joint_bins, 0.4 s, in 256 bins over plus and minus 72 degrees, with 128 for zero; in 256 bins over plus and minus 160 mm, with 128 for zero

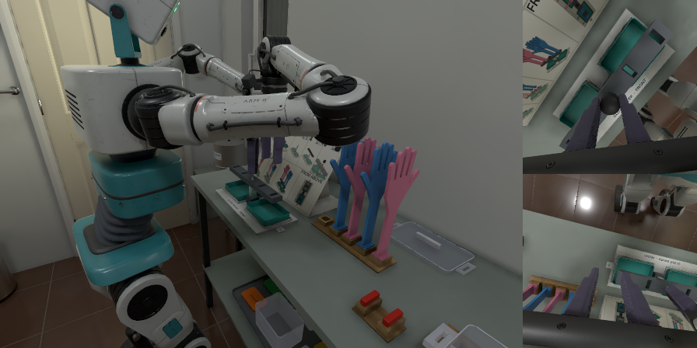R joints 101 62 -75 128 -69 106 -105, 321 -241 261, -1 0 -100, 7 100 0, 38. L joints 111 -1 -110 88 -67 72 27, 401 -62 151, 0 0 -100, -81 -59 0, 32. Torso joints 388. Base. Camera -140 -736 497, 60 70 -39, 76 -65 2

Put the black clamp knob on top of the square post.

128 128 128 128 128 128 128 76 127 128 127 128 127 126 129 0 128 128 128 128
